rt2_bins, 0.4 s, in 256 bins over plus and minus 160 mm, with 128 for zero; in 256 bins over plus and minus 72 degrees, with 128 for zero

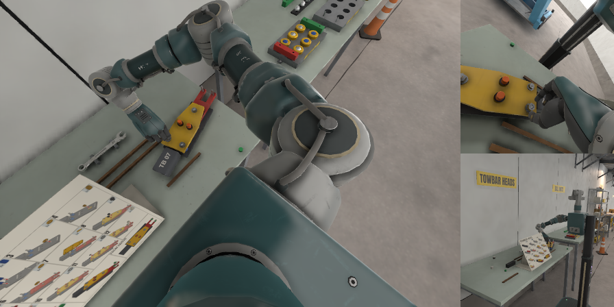R 465 -104 86, -1 0 -100, -100 3 1, 13, tips 15 27 125, 15 67 125, 6 43 74, -10 40 66, -21 39 59. Base. Head -49 69. Camera 91 -45 637, 23 -27 -93, -76 -65 0

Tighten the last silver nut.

0 128 128 124 128 128 128 220 128 128 128 128 128 128 128 128 128 128 128 128 128 128 128 128 128 128 128 128
